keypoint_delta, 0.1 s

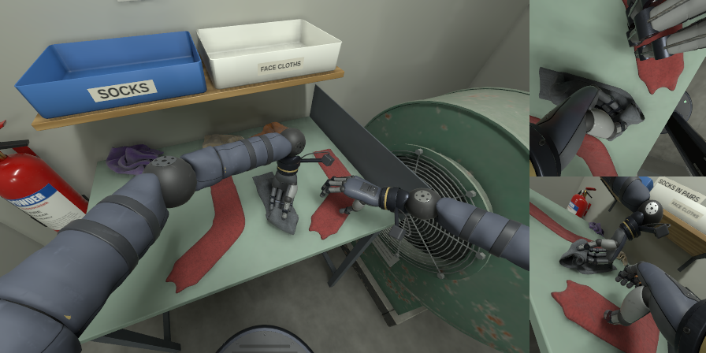R 209 543 375, -39 88 26, -73 -47 50, 62, tips 15 8 124, 21 85 125, 4 85 125, -12 86 122, -28 88 109. L 60 561 342, -20 59 -78, -15 -81 -57, 10, tips 16 -32 126, 21 -57 126, 4 -56 126, -13 -50 121, -28 -52 110. Base. Head 0 49. Camera 1401, 0 75 66, 100 0 0

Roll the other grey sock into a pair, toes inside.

R500500500496498502503502498t500499500r500501500l500500500 L499500501504507505501491493t500494499i500503499m500502499r500501500l500500500 B500500500 E501499
